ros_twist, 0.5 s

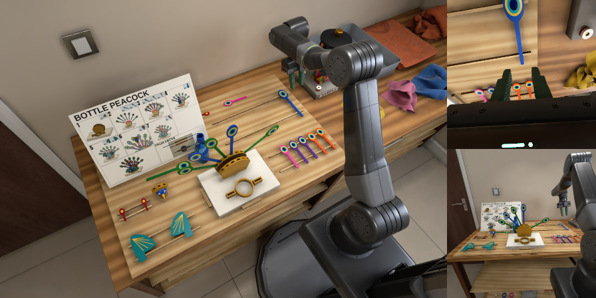R 635 -160 147, -31 -7 -95, -4 -100 9, 32. Base. Camera 62 513 944, 46 -27 -85, -48 -88 2

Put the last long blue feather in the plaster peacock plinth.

twist: {linear: {x: 0.002, y: -0.019, z: -0.015}, angular: {x: 0.16, y: 0.06, z: 0.04}}
gripper: {position: 0.032}
cmd_vel: {linear: {x: 0.000, y: 0.000}, angular: {z: 0.000}}
